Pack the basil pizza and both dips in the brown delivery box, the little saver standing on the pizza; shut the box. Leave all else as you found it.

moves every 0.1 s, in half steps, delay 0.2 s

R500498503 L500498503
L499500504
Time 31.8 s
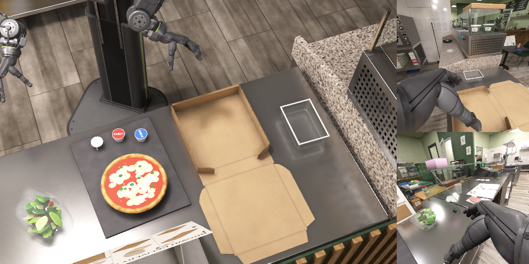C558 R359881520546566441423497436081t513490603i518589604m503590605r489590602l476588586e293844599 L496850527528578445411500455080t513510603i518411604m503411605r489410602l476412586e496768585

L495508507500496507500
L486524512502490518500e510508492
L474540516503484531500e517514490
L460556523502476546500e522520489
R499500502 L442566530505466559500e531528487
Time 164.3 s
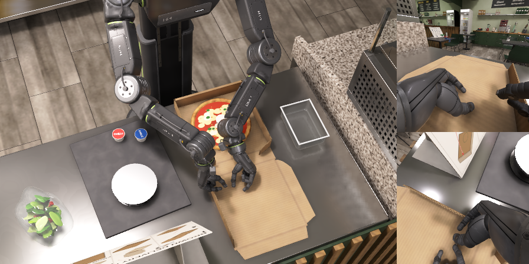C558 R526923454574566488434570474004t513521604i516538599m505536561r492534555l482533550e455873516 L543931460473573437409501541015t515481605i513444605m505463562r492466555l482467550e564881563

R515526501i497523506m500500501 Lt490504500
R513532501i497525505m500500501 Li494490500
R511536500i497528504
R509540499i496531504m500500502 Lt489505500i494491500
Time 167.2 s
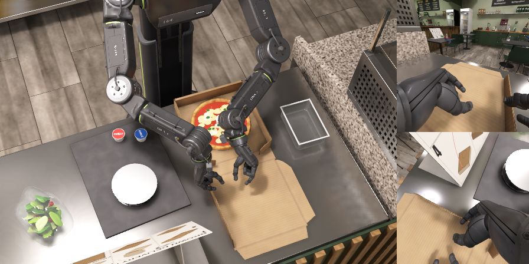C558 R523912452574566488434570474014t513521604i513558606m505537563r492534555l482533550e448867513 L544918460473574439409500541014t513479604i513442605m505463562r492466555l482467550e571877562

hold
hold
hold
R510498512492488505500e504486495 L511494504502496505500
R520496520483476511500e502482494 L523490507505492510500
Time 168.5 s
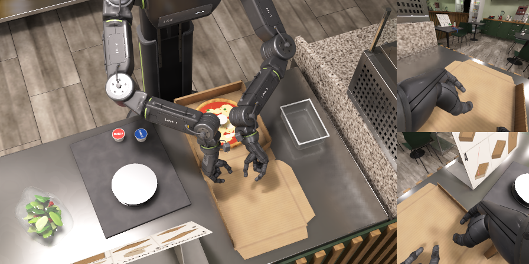C558 R531910460567574496440551438014t513521604i513558606m505537563r492534555l482533550e448863511 L552915462468574441406484530014t513479604i513442605m505463562r492466555l482467550e576875564

R529496530475464514500 L532488510507490515500
R531496531477464515500e514486497 L532490510509488516500
R530496533477464515500e514486497 L532490510509488516500
R528496532475464514500 L532492510507488515500
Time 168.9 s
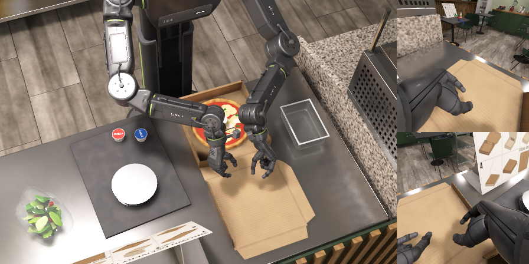C558 R536909465560580498452534419014t513521604i513558606m505537563r492534555l482533550e449863511 L558912463465573442406473523014t513479604i513442605m505463562r492466555l482467550e579874565

R530498533475464514500 L533492508508488514500
R530498533475464514500 L534494511508488514500
R530500533475464514500 L535496509507488515500
R532500534475464514500 L534498511507488515500
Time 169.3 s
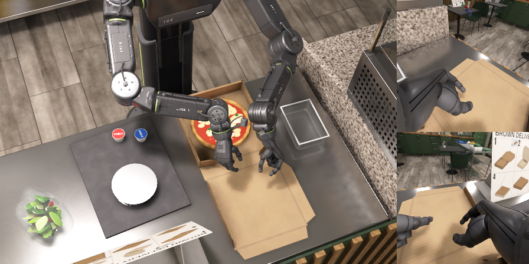C558 R541909470553585498469517407014t513521604i513558606m505537563r492534555l482533550e451861510 L564911464462573442408463514014t513479604i513442605m505463562r492466555l482467550e581873566

R532500534475464514500 L534500511507488515500
R531502536475464514500 L536502512507488515500
R531504536475466514500 L537504510507488515500
R531506536475466514500 L537506510507488515500
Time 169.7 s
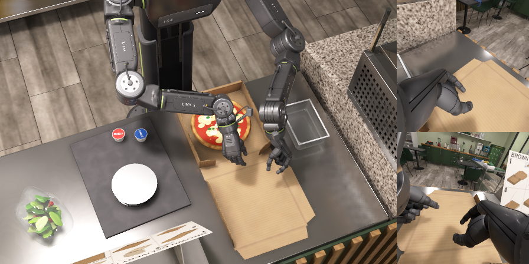C558 R547909476545589496490501401014t513521604i513558606m505537563r492534555l482533550e454860511 L570911466460571443411454506014t513479604i513442605m505463562r492466555l482467550e583872567

R533506536475464516500 L537506510507488515500
R534506539475464514500 L536508512508488514500
R533506538475464514500 L536510512508488514500
R533508538475464514500 L538514512507488515500
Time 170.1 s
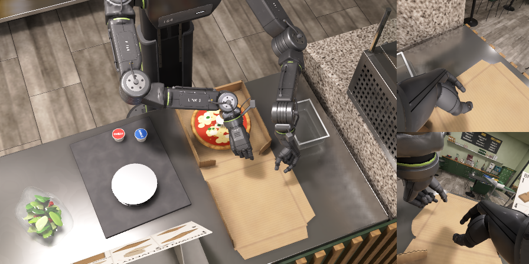C558 R552911482538592491512485402014t513521604i513558606m505537563r492534555l482533550e458860511 L577912467457570443416445497014t513479604i513442605m505463562r492466555l482467550e584871568

R533508538475464514500 L539514511507488515500
R533508538477464515500 L539514511507490515500
R534508539477464515500 L537514510507488515500
R533508538475464514500 L536514512507488515500
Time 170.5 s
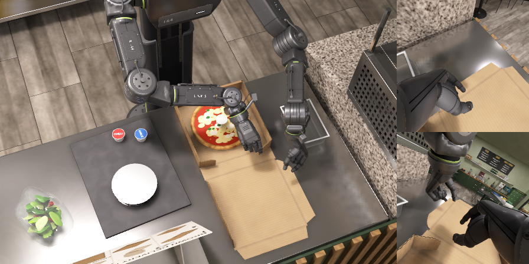C558 R559912488532593484536473411014t513521604i513558606m505537563r492534555l482533550e462860512 L584915469454568443422438488014t513479604i513442605m505463562r492466555l482467550e585871568

R533510538475464514500e533490508 L536514512508488514500
R531508536477466515500 L534514513508490514500
R520506525484478509500 L522508509505492508500
R508502514492488503500 L510504506
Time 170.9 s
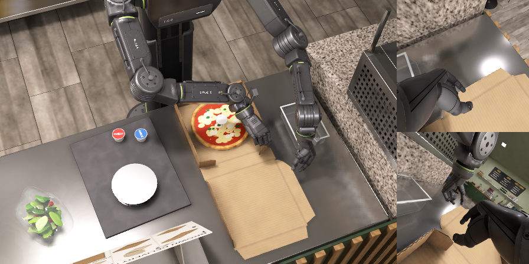C558 R565914494528593477557465426014t513521604i513558606m505537563r492534555l482533550e467859514 L591917470452566443430432480014t513479604i513442605m505463562r492466555l482467550e585870567

R500500506497496501500
L497496503500500500500
hold
R497498501
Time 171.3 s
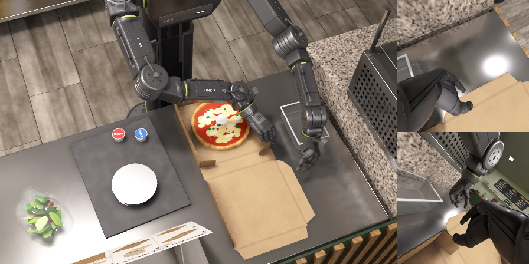C558 R568915497526593473566463435014t513521604i513558606m505537563r492534555l482533550e469858514 L595919471451565443433429476014t513479604i513442605m505463562r492466555l482467550e584868566

hold
hold
R496498500
R494498500 L495496502
hold
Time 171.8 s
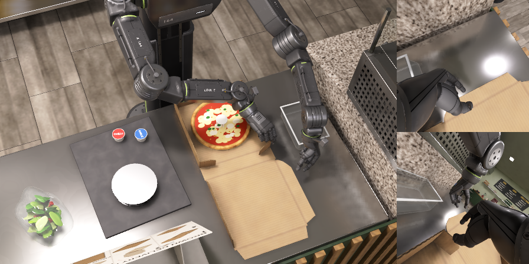C558 R568915497526593473566463435014t513521604i513558606m505537563r492534555l482533550e470858514 L595919471451565443434429476014t513479604i513442605m505463562r492466555l482467550e584868566

hold
R497498501
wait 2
R497518501 L496518500
R496536500 L494540500
